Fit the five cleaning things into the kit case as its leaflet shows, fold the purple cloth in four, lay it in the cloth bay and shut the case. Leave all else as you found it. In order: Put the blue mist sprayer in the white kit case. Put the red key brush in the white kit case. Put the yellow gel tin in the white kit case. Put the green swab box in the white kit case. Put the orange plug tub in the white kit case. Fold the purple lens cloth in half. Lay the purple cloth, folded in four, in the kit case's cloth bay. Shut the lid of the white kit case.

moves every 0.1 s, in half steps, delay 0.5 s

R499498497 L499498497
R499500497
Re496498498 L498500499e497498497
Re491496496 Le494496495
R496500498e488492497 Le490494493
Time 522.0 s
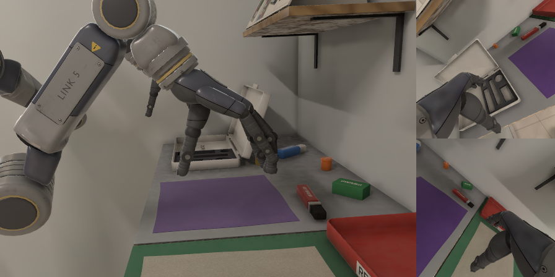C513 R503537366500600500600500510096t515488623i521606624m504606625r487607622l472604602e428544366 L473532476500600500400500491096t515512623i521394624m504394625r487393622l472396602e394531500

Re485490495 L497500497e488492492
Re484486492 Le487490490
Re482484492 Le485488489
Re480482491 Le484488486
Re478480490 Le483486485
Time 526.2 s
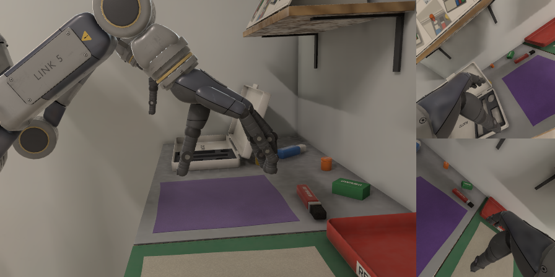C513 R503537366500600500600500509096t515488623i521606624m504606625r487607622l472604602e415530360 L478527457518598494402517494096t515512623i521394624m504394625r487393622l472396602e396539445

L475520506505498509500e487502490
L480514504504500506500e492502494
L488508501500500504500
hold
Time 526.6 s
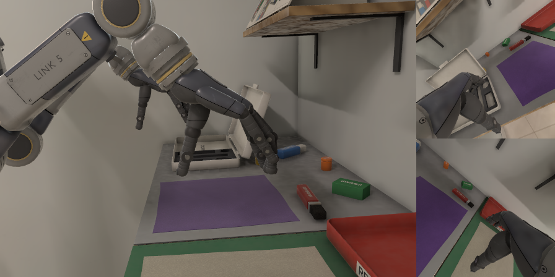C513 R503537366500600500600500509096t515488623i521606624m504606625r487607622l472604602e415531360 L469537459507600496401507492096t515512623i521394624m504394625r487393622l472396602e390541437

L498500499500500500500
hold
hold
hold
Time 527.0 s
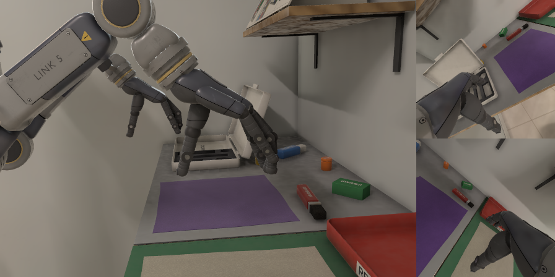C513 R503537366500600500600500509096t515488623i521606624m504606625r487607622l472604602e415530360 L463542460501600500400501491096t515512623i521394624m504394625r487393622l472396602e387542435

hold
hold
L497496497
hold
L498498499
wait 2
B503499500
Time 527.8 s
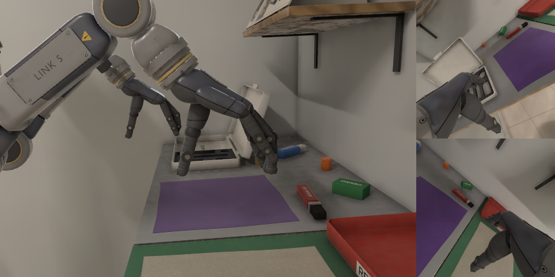C513 R503537366500600500600500509096t515488623i521606624m504606625r487607622l472604602e415530360 L463542460500600499400500491096t515512623i521394624m504394625r487393622l472396602e386542435

B512498498
B525496496
B537493494
B545491493
B549491493
B547491493
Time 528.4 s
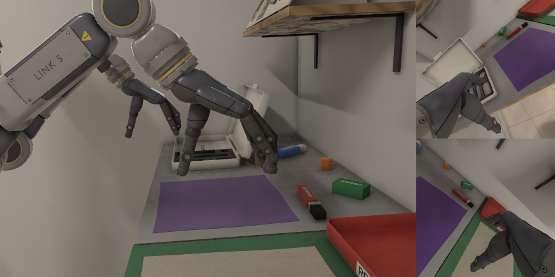C513 R503536366500600500600500509096t515488623i521606624m504606625r487607622l472604602e415530360 L463542460500600499400500491096t515512623i521394624m504394625r487393622l472396602e387542435

B542492494
B533494495
B521496497
B508498498
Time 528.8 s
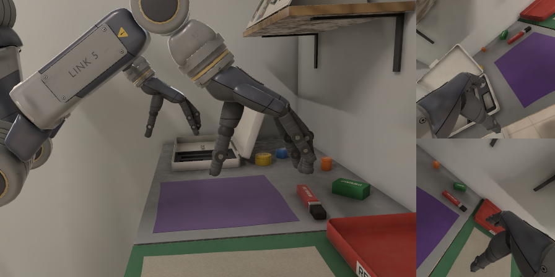C513 R517537362500600500600500508096t515488623i521606624m504606625r487607622l472604602e429530358 L479542457500600499400500492096t515512623i521394624m504394625r487393622l472396602e402542433

hold
hold
hold
hold
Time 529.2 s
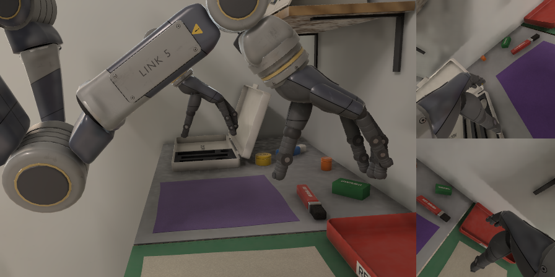C513 R537537357500600500600500506096t515488623i521606624m504606625r487607622l472604602e448531355 L499542453499600499400499494096t515512623i521394624m504394625r487393622l472396602e422542430

hold
hold
hold
hold
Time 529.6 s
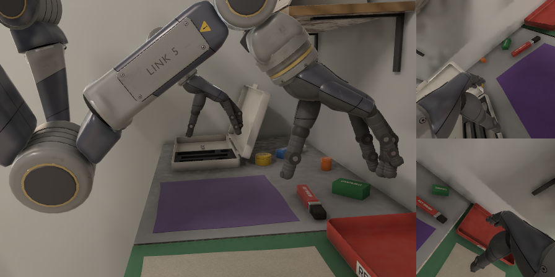C513 R537536356500600500600500506096t515488623i521606624m504606625r487607622l472604602e449531354 L500542452500600499400500494096t515512623i521394624m504394625r487393622l472396602e424542430

hold
hold
Li499500500m500507500r500502500
Li497500500m500533494r500520501l501508504
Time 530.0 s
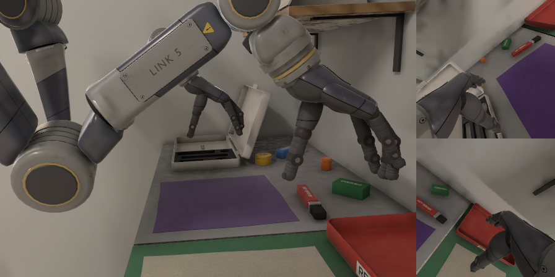C513 R538537356500600500600500506096t515488623i521606624m504606625r487607622l472604602e450530354 L501542452500600499400500495096t515512623i521394624m504394625r487393622l472396602e424542430

Li495500500m501556473r501552487l503537506
Li495500500m502552456r502563458l507561486
Lm502529460r502544447l506555457
Lr502516459l505528452
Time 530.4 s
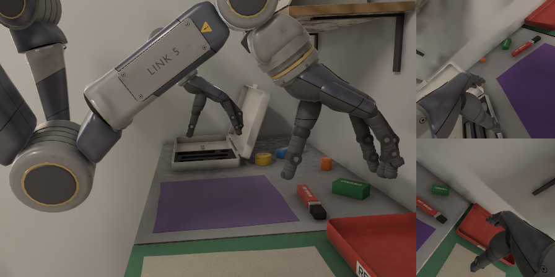C513 R538537356500600500600500506096t515488623i521606624m504606625r487607622l472604602e450530354 L501542452500600499400500494096t515512623i521394624m504394625r487393622l472396602e424542430

Lm501503492r501502485l501504471
Lm500501494l500499491
Lr500500498l500500498
Lr500499496l500500498
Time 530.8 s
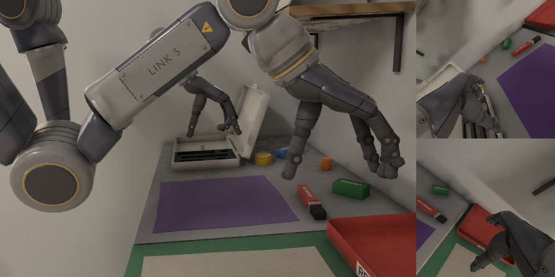C513 R538537356500600500600500506096t515488623i521606624m504606625r487607622l472604602e450530354 L501542452500600499400500494076t515512623i517395624m505448601r488444609l474433608e424542430

Lr500499497
hold
hold
hold
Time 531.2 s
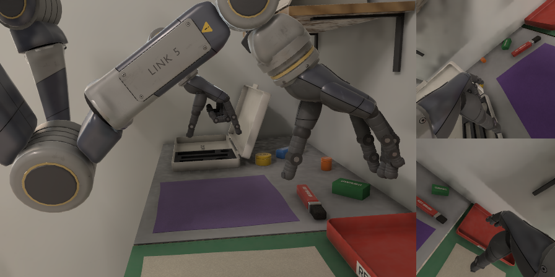C513 R538537356500600500600500506096t515488623i521606624m504606625r487607622l472604602e450530354 L501542452500600499400500494071t515512623i515395624m506457577r490461570l479461561e424542430

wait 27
R487498495 L502500494502494501500t500495502i500510502
R472498490 L506504492506486500500t500488502i500517502
R450500486 L511506485511478500500t500489501i500516501
R430498480 L512506481514472502500t500488500i500511500
R417498476 L513508479516468504500t500491500i500511500
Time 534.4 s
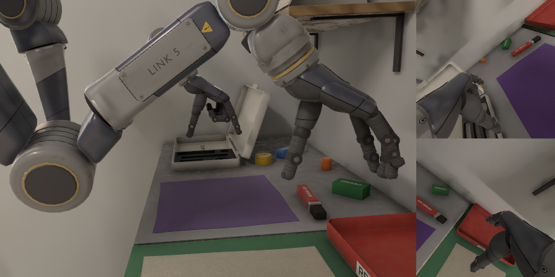C513 R538537356500600500600500506096t515488623i521606624m504606625r487607622l472604602e450530354 L501542452500600499400500494072t515512623i515395624m506457574r490460566l479461559e424542430

R409500473 L517508481516468504500t500489500i500505500
R416500474 L517508481514468503500t500488500i500504500
R429500479 L517508479513468505500t500499500i500501500
R448500485 L518510482514468508500t500497500i500508500m500500499r500500499l500500499
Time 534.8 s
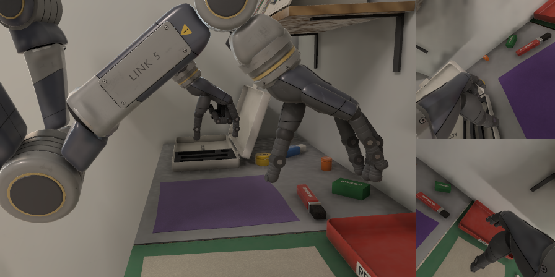C513 R530537354500600500600500506096t515488623i521606624m504606625r487607622l472604602e446533352 L503543451499600505402500482052t515501625i515411626m506457574r490460566l479461559e423542429

R467500491 L518508482514468508500t500498500i500503500m500499500l500500501
R484498496 L518508482512468507500t500497500l500500501
L518508483512468507500t500497500m500500501l500500501
L518508483511468509500
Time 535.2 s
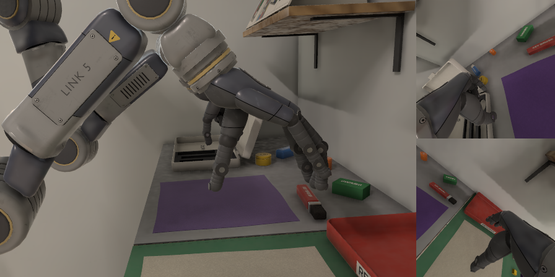C513 R512536349501600500600499506096t515488623i521606624m504606625r487607622l472604602e434539346 L507545447493599515409500459036t515488625i515418626m506457574r490460566l479461559e424542427

L516508483511470509500r500500501
L512506488508476508500
L508504492504484506500
L502502496503492503500
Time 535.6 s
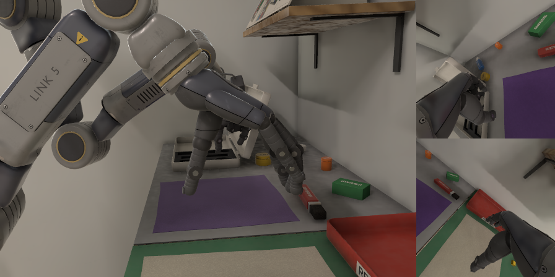C513 R506536347500600500600500506096t515488623i521606624m504606625r487607622l472604602e428541343 L511547443483596521422500438033t515487625i515422626m506456574r490460566l479461560e432539423

L498500499
hold
hold
hold
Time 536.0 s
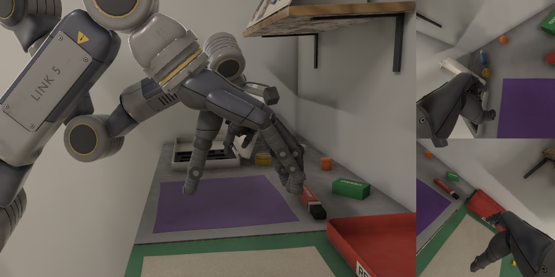C513 R507536347500600500600500506096t515488623i521606624m504606625r487607622l472604602e429541343 L514549440472593523436500423031t515485625i515422626m506456575r490460566l478461560e440535418

hold
hold
R496500500
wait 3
R498498499
R498496499e511504511 L497496501e506506496
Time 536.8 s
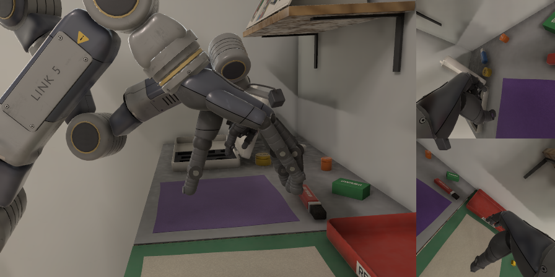C513 R507536347500600500600500506096t515488623i521606624m504606625r487607622l472604602e429541343 L514549440471593524437500422031t515485625i515422626m506456575r490460566l478461560e442534417

Re519512517 Le509512493
Re527518520 Le513520495
Re531520519 Le517522496
Re535522521 L500498500e518524494
Re535520521 Le518524494
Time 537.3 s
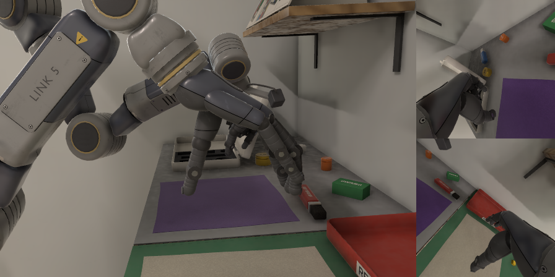C513 R506537347500600500600500506096t515488623i521606624m504606625r487607622l472604602e428541342 L514549440471593524437500422031t515485625i515422626m506456575r490460566l478461560e442534418

R497500501e531518519 L498498499e517522496
Re526514515 Le514518497
Re520510510 L497500501e510514498
Le505506498
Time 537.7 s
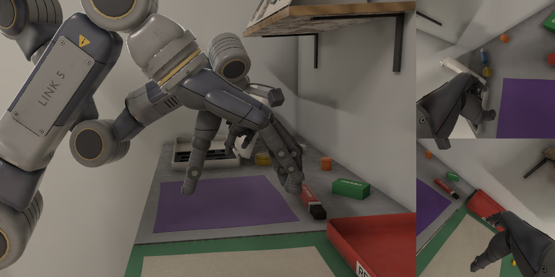C513 R506536347500600500600500506096t515488623i521606624m504606625r487607622l472604602e433545346 L514549440471593524437500422031t515485625i515422626m506456575r490460566l478461560e444538417

hold
hold
hold
L500500500
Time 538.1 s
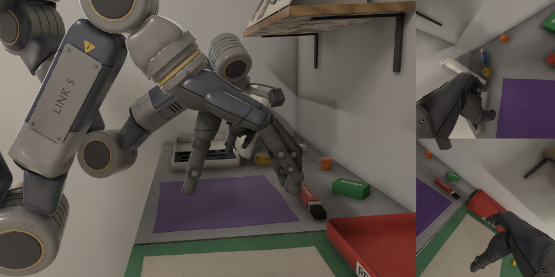C513 R506537347500600500600500506096t515488623i521606624m504606625r487607622l472604602e439549350 L514549440471593524437500422031t515485625i515422626m506456575r490460566l478461560e447543416

L506502502497496497500
L515506506494490493500
L527512509492482488500
L537518511489476485500
L542520513488474482500
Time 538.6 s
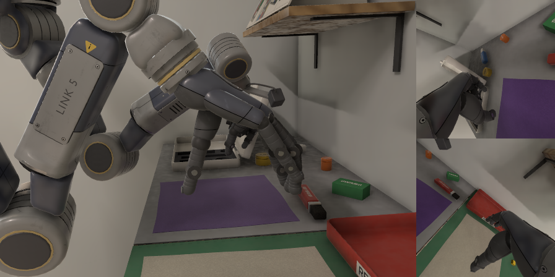C513 R506536347500600500600500506096t515488623i521606624m504606625r487607622l472604602e441549351 L514549440471593524437500422031t515485625i515422626m506456575r490460566l478461560e448544415

L546520515489472478500
L549516514491470479500
L551512512491472479500
L553508513494472478500
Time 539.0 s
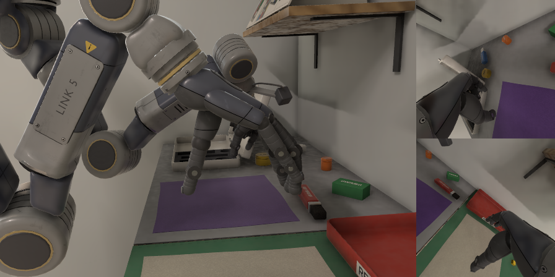C513 R506536347500600500600500506096t515488623i521606624m504606625r487607622l472604602e441550351 L518551441474595518443500418031t515485625i515422626m506457575r490460566l478461560e450543415

L555504514494472478500
L557498513496470479500
L559492514497470477500
L556490517498472478500
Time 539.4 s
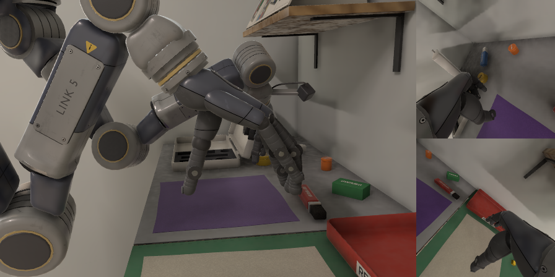C513 R506536347500600500600500506096t515488623i521606624m504606625r487607622l472604602e441550351 L528555443485599506462500407031t515485625i515422626m506457575r490460566l478461560e455538415

L550490525500470478500
L543492533500470478500
L533494542500470478500
L522498552501468481500
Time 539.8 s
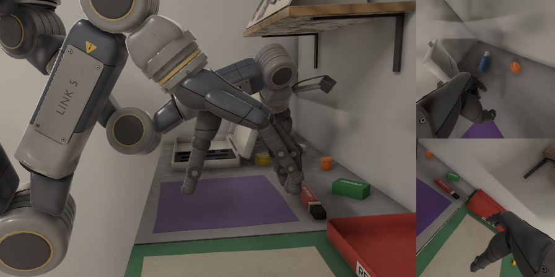C513 R506536347500600500600500506096t515488623i521606624m504606625r487607622l472604602e441550351 L541557446500600500483500401031t515485625i515422626m506457575r490460566l478461560e463532415

L512500561502468484500
L503502571504468484500
L497504576505468483500
L491506579506468485500
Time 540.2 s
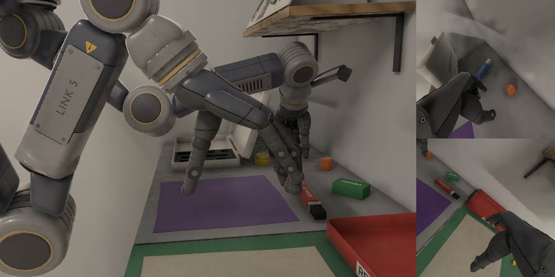C513 R506536347500600500600500506096t515488623i521606624m504606625r487607622l472604602e441550351 L554555451516599501505500400031t515485625i515422626m506457575r490460566l478461560e470523418

L491508579508468486500
L492506572507470488500
L493504560506476490500
L495500543506482492500
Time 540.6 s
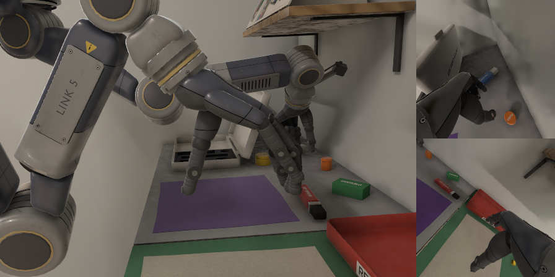C513 R506536347500600500600500506096t515488623i521606624m504606625r487607622l472604602e441550351 L558555464527596508529500404031t515485625i515422626m506457575r490460566l478461560e474518424

L494500526502488494500
L495498511
L497498503
hold
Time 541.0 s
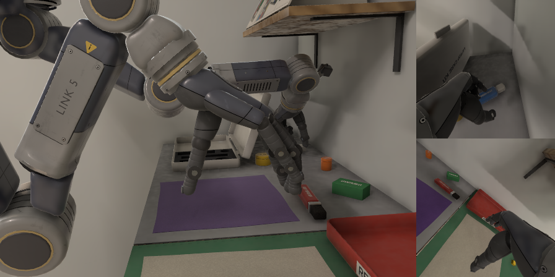C513 R506536347500600500600500506096t515488623i521606624m504606625r487607622l472604602e441550351 L557557482534592520551500414031t515485625i515422626m506457575r490460566l478461560e476515432

hold
hold
L497510497
L496524494t500496500i500505500
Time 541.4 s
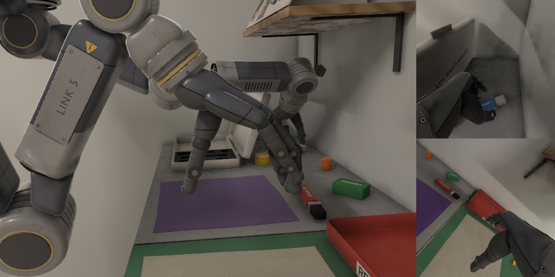C513 R506536347500600500600500506096t515488623i521606624m504606625r487607622l472604602e441550351 L557557489536590525559499419031t515485625i515422626m506457575r490460566l478461560e478512436

L495528496t500495500
L495524496502500501500i500505500
L496512498t500495500i500506500
Lt500495500i500506500
Lt500495500i500506500
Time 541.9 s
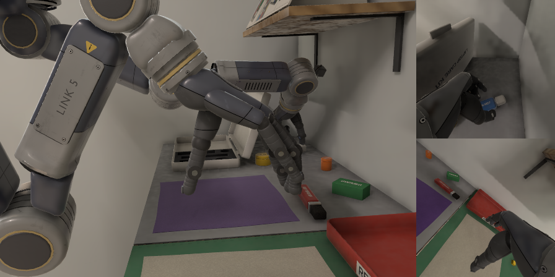C513 R506536347500600500600500506096t515488623i521606624m504606625r487607622l472604602e441550351 L557558489536590525559499419031t515485625i515422626m506457575r490460566l478461560e478512437

Lt500495500i500506500
Lt500495500i500506500
Lt500498500i500501500
Lt500494498i500506498m500500499r500500499l501500499
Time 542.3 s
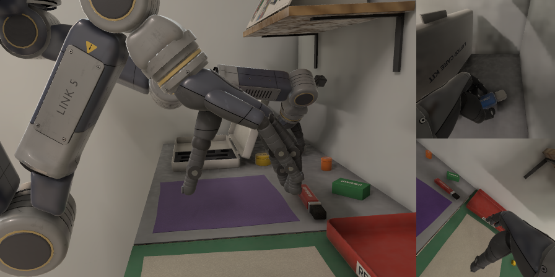C513 R506536347500600500600500506096t515488623i521606624m504606625r487607622l472604602e441550351 L557564488535590526559500419023t515480625i515427626m506457574r490460566l478461560e478512437

Lt500489497i501511497m500500497r500500497l501500497
Lt501485496i502516495
Lm500500497r500500497
Lt501485496m500500497r500500497l501500497
